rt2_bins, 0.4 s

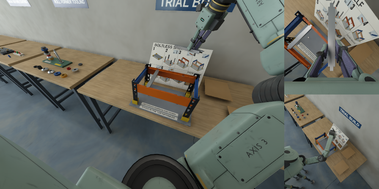R 803 -6 339, 27 21 -94, 71 -70 5, 21. Base. Head 23 45. Camera 232 32 500, 65 28 -70, 39 -92 0

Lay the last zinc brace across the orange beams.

0 80 132 96 132 122 49 252 128 128 128 128 128
